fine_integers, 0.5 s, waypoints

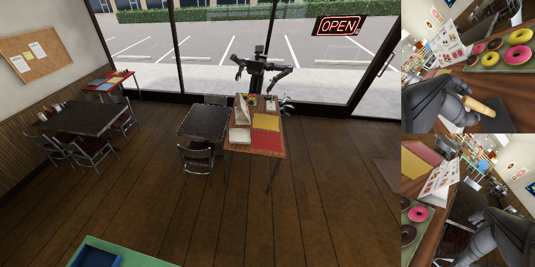R 588 -29 306, 0 0 -100, 100 0 0, 81, tips 13 -10 103, 18 89 104, 3 90 105, -11 90 102, -24 88 86. L 406 385 130, 0 0 -100, -97 26 0, 37, tips 12 -15 104, 20 -65 105, 6 -64 105, -8 -33 56, -18 -32 50. Base. Camera 2808 1018 1401, -57 -48 -67, -60 80 -6
58779,-2867,30643,-22217,-22210,37,8060,1252,-1035,10329,1776,8898,10428,330,8962,10528,-1056,8989,10218,-2367,8784,8576,40565,38458,13041,19083,-24910,33,3701,1244,-1479,10421,2019,-6458,10520,556,-6423,10528,-830,-3347,5558,-1798,-3224,4974,0,0,0

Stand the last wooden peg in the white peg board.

58748,-2877,30663,-22222,-22209,16,8060,1252,-1034,10329,1776,8898,10428,330,8961,10528,-1056,8989,10218,-2367,8783,8577,40574,38486,12384,19098,-24911,28,2807,1244,-1979,10421,2019,-5958,10520,556,-5923,10528,-834,-3339,5561,-1775,-3227,4977,0,0,0
